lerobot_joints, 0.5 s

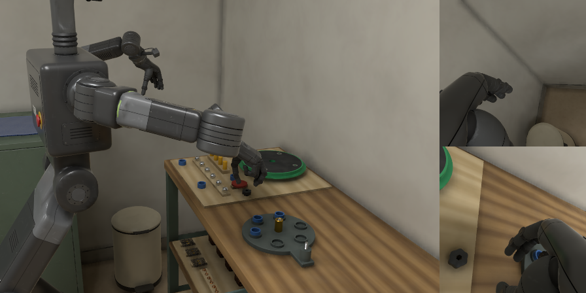R joints 82 54 -99 121 -139 87 -75, 444 -247 89, 2 1 -100, 85 -53 1, 36, tips 15 21 124, 24 72 125, 6 72 125, -10 40 66, -21 39 59. L joints 32 80 -18 123 56 -92 64, 400 428 224, 0 0 -100, -85 -53 0, 96, tips 15 12 123, 21 -106 124, 4 -106 125, -13 -107 122, -28 -104 102. Torso joints 355. Base. Camera -252 -1316 668, 46 82 -35, 88 -48 3
{"right_j1.pos": 82.0, "right_j2.pos": 53.8, "right_j3.pos": -98.6, "right_j4.pos": 121.1, "right_j5.pos": -139.3, "right_j6.pos": 87.5, "right_j7.pos": -74.5, "right_grip.pos": 38, "right_thumb_x.pos": 15.4, "right_thumb_y.pos": 21.1, "right_thumb_z.pos": 123.9, "right_index_x.pos": 24.2, "right_index_y.pos": 72.4, "right_index_z.pos": 125.4, "right_middle_x.pos": 6.4, "right_middle_y.pos": 72.0, "right_middle_z.pos": 125.4, "right_ring_x.pos": -9.9, "right_ring_y.pos": 39.9, "right_ring_z.pos": 65.8, "right_little_x.pos": -21.1, "right_little_y.pos": 39.0, "right_little_z.pos": 59.3, "left_j1.pos": 32.1, "left_j2.pos": 80.1, "left_j3.pos": -17.7, "left_j4.pos": 123.2, "left_j5.pos": 56.2, "left_j6.pos": -91.6, "left_j7.pos": 63.8, "left_grip.pos": 100, "left_thumb_x.pos": 15.0, "left_thumb_y.pos": 12.0, "left_thumb_z.pos": 123.1, "left_index_x.pos": 21.1, "left_index_y.pos": -105.7, "left_index_z.pos": 124.2, "left_middle_x.pos": 4.0, "left_middle_y.pos": -106.2, "left_middle_z.pos": 125.3, "left_ring_x.pos": -12.6, "left_ring_y.pos": -106.9, "left_ring_z.pos": 121.5, "left_little_x.pos": -28.2, "left_little_y.pos": -104.4, "left_little_z.pos": 102.2, "t1.pos": 355.0, "forward.pos": 0.0, "left.pos": 0.0, "turn_left.pos": 0.0}

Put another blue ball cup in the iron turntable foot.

{"right_j1.pos": 81.6, "right_j2.pos": 37.2, "right_j3.pos": -98.4, "right_j4.pos": 110.7, "right_j5.pos": -139.4, "right_j6.pos": 80.6, "right_j7.pos": -84.7, "right_grip.pos": 38, "right_thumb_x.pos": 15.5, "right_thumb_y.pos": 20.8, "right_thumb_z.pos": 123.9, "right_index_x.pos": 24.1, "right_index_y.pos": 72.4, "right_index_z.pos": 125.4, "right_middle_x.pos": 5.9, "right_middle_y.pos": 72.6, "right_middle_z.pos": 125.1, "right_ring_x.pos": -9.9, "right_ring_y.pos": 39.9, "right_ring_z.pos": 65.6, "right_little_x.pos": -20.8, "right_little_y.pos": 38.9, "right_little_z.pos": 59.4, "left_j1.pos": 32.1, "left_j2.pos": 80.1, "left_j3.pos": -17.7, "left_j4.pos": 123.2, "left_j5.pos": 56.3, "left_j6.pos": -91.6, "left_j7.pos": 63.8, "left_grip.pos": 100, "left_thumb_x.pos": 15.0, "left_thumb_y.pos": 12.0, "left_thumb_z.pos": 123.1, "left_index_x.pos": 21.1, "left_index_y.pos": -105.6, "left_index_z.pos": 124.2, "left_middle_x.pos": 4.0, "left_middle_y.pos": -106.2, "left_middle_z.pos": 125.3, "left_ring_x.pos": -12.6, "left_ring_y.pos": -106.9, "left_ring_z.pos": 121.5, "left_little_x.pos": -28.2, "left_little_y.pos": -104.3, "left_little_z.pos": 102.2, "t1.pos": 355.0, "forward.pos": 0.0, "left.pos": 0.2, "turn_left.pos": 0.0}
